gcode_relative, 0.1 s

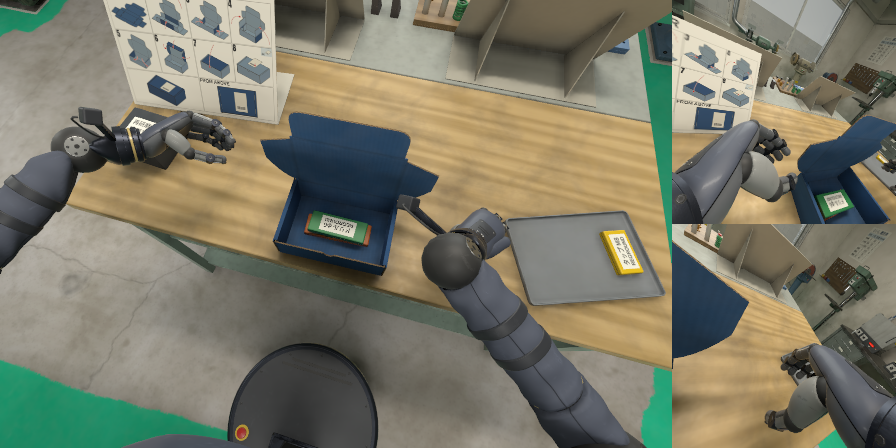R 521 -236 962, 14 -8 -99, 79 -59 16, 63, tips 15 7 125, 21 86 126, 4 86 126, -13 87 122, -27 89 109. L 543 253 1035, 3 -88 -47, -100 -3 0, 26, tips 15 -26 124, 21 -67 125, 4 -67 125, -13 -68 121, -27 -70 109. Base. Camera 254 -60 1527, 37 11 -92, 28 -96 -1

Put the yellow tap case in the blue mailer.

T1 G91 G1 X7.9 Y-26.1 Z-3.5 A0.3 B0.4 C-2.4 S63.7
T2 G91 G1 X0.0 Y0.0 Z0.0 A0.0 B0.0 C0.0 S25.9
